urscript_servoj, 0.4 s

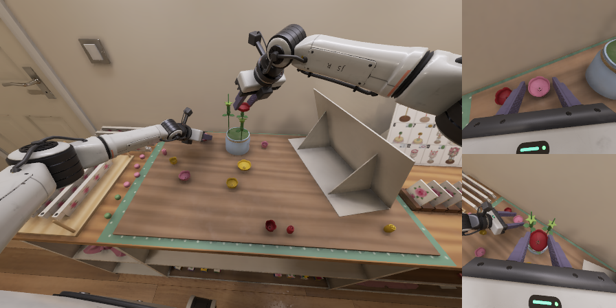R joints 103 10 -95 64 -94 56 26, 682 47 261, 54 35 -77, 54 -84 0, 46. L joints 72 35 -89 61 -125 28 34, 761 250 36, 75 -15 -64, -20 -98 0, 72. Torso joints 307. Base. Camera 151 12 520, 71 11 -69, 15 -99 0
servoj([1.7931, 0.1700, -1.6522, 1.1170, -1.6375, 0.9828, 0.4466]) # right
rq_move(163) # right
servoj([1.2515, 0.6119, -1.5617, 1.0646, -2.1760, 0.4816, 0.5872]) # left
rq_move(112) # left
set_torso([0.307])
set_base([0.000, 0.000, 0.0000])

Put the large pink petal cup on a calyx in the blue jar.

servoj([1.7875, 0.1717, -1.6560, 1.1219, -1.6433, 0.9759, 0.4518]) # right
rq_move(173) # right
servoj([1.2480, 0.6118, -1.5605, 1.0648, -2.1838, 0.4797, 0.5931]) # left
set_base([0.000, 0.000, -0.0001])
